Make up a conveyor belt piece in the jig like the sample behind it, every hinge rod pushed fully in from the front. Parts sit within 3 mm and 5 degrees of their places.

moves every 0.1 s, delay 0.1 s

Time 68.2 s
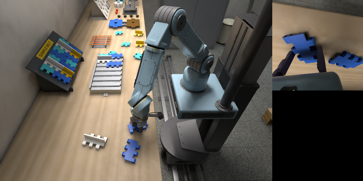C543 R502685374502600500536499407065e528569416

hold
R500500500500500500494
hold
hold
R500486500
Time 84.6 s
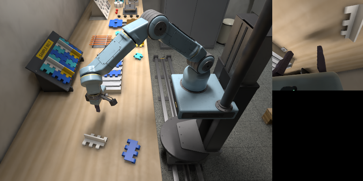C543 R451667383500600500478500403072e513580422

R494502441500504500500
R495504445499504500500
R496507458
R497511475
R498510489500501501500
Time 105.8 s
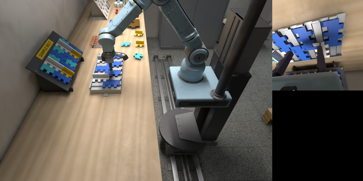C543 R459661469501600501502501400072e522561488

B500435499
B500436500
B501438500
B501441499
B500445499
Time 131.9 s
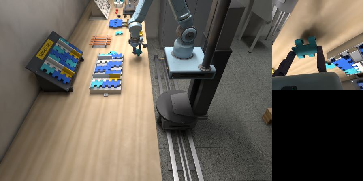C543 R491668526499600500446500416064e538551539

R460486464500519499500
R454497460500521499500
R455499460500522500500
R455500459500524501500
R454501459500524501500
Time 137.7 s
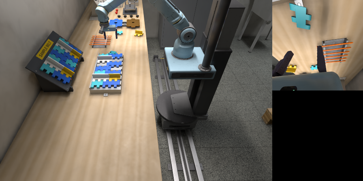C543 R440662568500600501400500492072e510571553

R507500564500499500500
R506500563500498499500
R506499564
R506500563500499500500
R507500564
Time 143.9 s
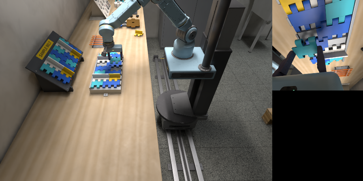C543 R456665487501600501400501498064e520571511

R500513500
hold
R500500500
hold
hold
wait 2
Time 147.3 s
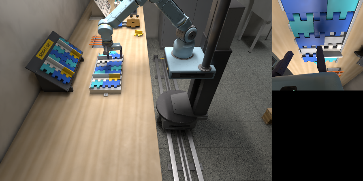C543 R452662503500600500405500468072e518568522

R490500551500463500500
R490500549500464500500
R491502550501464500500
R490507552501464500500
R491518543500469500500
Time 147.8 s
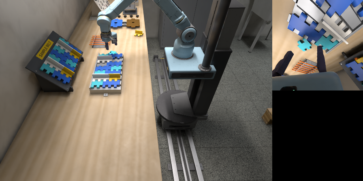C543 R446664530500600500447500415072e514568542

R493529532500476500500
R497529517500487500500
R500521505500496500500
R500510500
R499503500
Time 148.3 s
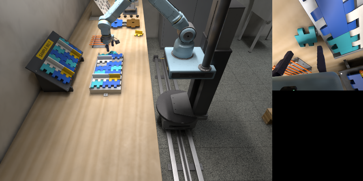C543 R445675539501600500468500405072e508573548

R500500500
hold
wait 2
R500501500499500500500
R500503500498500501500
R500505500497501501500
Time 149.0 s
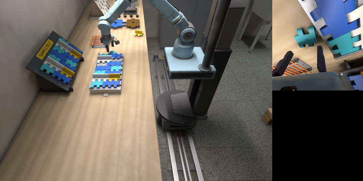C543 R445676539500600499468499405072e508573549

R500506499497501501500
R500506499497501501500
R500506499497501501500
R500506500496501502500
R500506500
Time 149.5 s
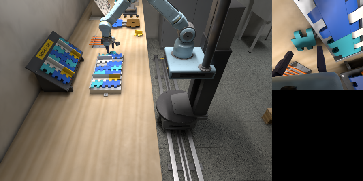C543 R445679538498600493466493406072e507574552

R500505500
R500505499
R500506500
R500506500
hold
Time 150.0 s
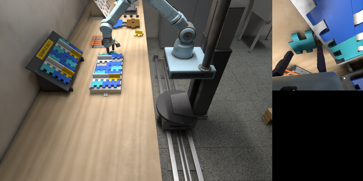C543 R445682538497600492466491406072e506576552

hold
hold
R500500500500500500488
hold
hold
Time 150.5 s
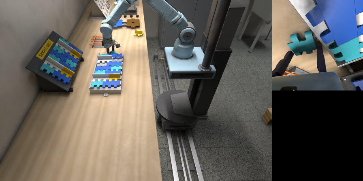C543 R445682538497600492466491406065e506576552

hold
hold
R500500499500500500494
hold
R500500500
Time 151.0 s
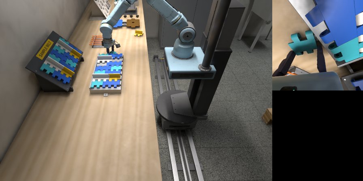C543 R445682538497600492466491406064e506576552

hold
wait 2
R500488500
R500473500500502500500
R499457498501511499500e518481496
R497449494501522499500
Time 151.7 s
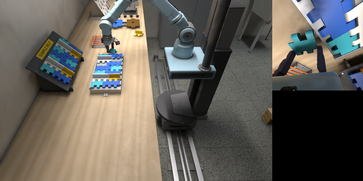C543 R444672538497600492459492409064e510571552

R493451481502530499500
R488463468502534498500
R483480458502536497500
R482493454501537498500
R482502451501536498500
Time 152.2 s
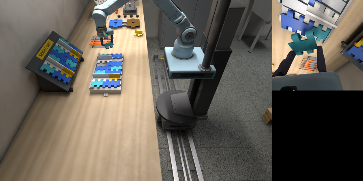C543 R438655521497600498413497451064e512570534

R482508451501535498500
R484520458501531498500
R489531471500523498500
R494530486500513499500
R498521496
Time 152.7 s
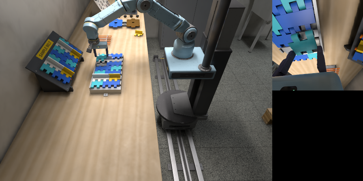C543 R430666502501600501400501498064e504585519

R500511500
hold
hold
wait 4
R500501500
R500503501500501501500
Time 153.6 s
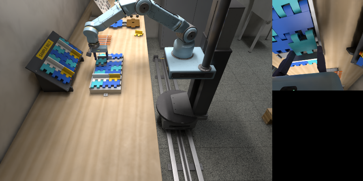C543 R430669502500600501400500498064e504586519

R500504501501502501500
R499504501
R499505500
R500505501
R500505500
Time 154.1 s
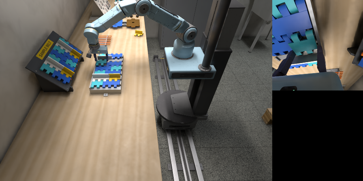C543 R430672503500600502400500500064e503587518

R499505500
R499505500
R500504500
R500503500
hold
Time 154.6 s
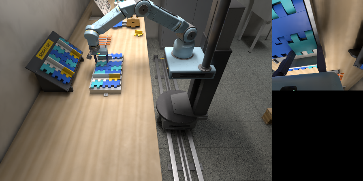C543 R430674503499600502400499500064e502588518

hold
hold
R500500500500500500510
hold
hold
hold
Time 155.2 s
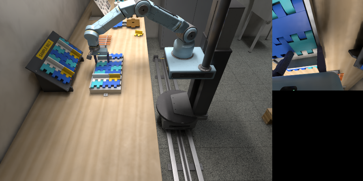C543 R430674503499600502400499500072e502588518

R500499500
R499497500
R500489501
R501478502
R507471512500498501500
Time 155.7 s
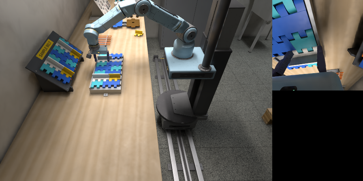C543 R430669503499600502400499500072e504586518

R517472529500493500500
R525479545500490500500
R529490551500488500500
R531498553500486499500
R531500554500485499500
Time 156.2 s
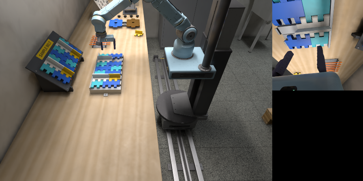C543 R443660525499600501402499481072e515569532

R531500555500484499500
R530500552500484500500
R531500554500483500500e518483535
R531499553500483499500e518486534
R531500554500483499500e518488532
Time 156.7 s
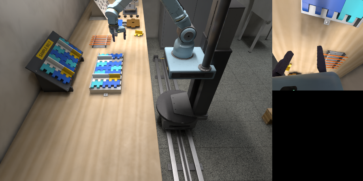C543 R460660555499600500413499451072e525558550

R530500554500482499500
R531500554501482499500
R531500554501482500500
R531500553500482500500
R531500554500483499500
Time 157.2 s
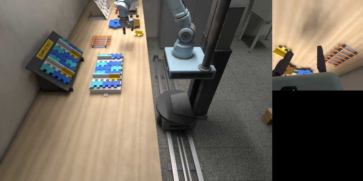C543 R477660584499600500434500425072e535554566

R531499555500484499500
R531499554501484500500
R531500554501485500500
R531501554500486499500
R529509550500487499500
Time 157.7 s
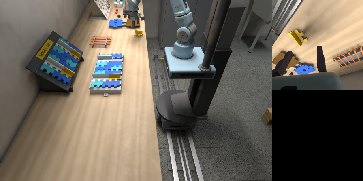C543 R494660614500600500458500409072e544554580

R524521542500489500500
R516526528501493500500
R507525513
R501517502
hold
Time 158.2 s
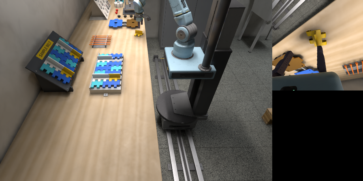C543 R501671626501600500469500405072e542559591

R500501500
hold
hold
hold
R498505499500500500460
R497511498500501500460
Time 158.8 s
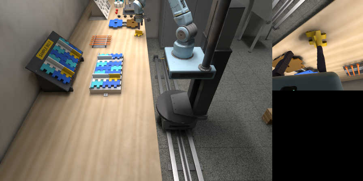C543 R501673626501600500469501405072e541560591

R497516499499501500460
R499518500499501501460
R500515500500501501468
R500510499
R500505499500501500500
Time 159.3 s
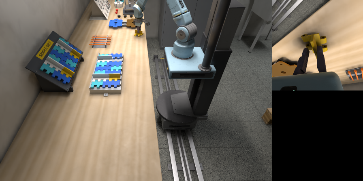C543 R500680626500600500467500406020e538563595

hold
hold
hold
R500500501500500500480
hold
R500500500
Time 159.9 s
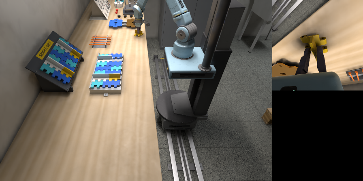C543 R500681626500600500466500406014e538564595

hold
hold
hold
hold
hold
R500486499
